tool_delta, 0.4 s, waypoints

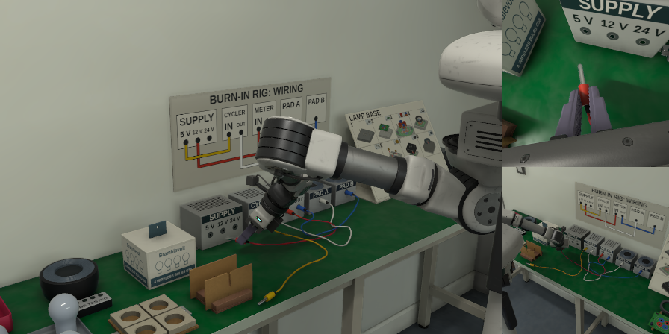R -21 581 1264, -57 79 23, 38 1 92, 12. Base. Camera 637, 0 29 96, 100 0 0

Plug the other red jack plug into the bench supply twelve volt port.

R507512510477501528488 B500500500
